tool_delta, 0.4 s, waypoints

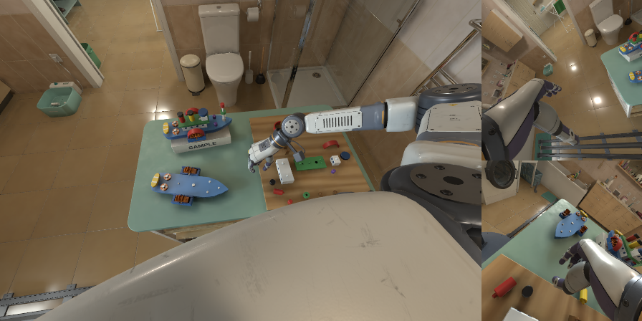R 70 626 322, 1 99 -11, -98 -1 -18, 17, tips 15 25 124, 16 69 125, 6 43 74, -10 40 66, -21 39 59. L -578 176 1, 0 100 0, 39 0 -92, 96, tips 15 12 123, 21 -106 124, 4 -106 125, -13 -107 122, -28 -104 102. Base. Head -23 60. Camera 708, 0 87 50, 100 0 0

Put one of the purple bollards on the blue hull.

R518347501501493485499t500499500i500500500m500500500r500500499l500500499 L500500500 B500500500 E501500
